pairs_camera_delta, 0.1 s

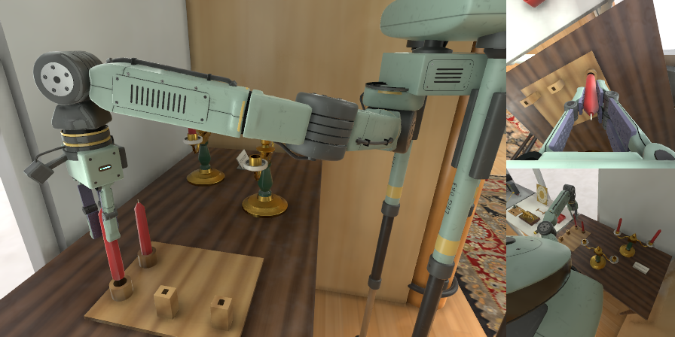R -247 101 504, 1 92 38, -76 -24 60, 18. Base. Camera 440, 0 -92 -38

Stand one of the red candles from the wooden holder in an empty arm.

position x=+1 y=-5 z=-1 rotation rx=+0.1 ry=+0.1 rz=+0.1 grip=-8 | base forward=+0 left=+0 turn_left=+0.0
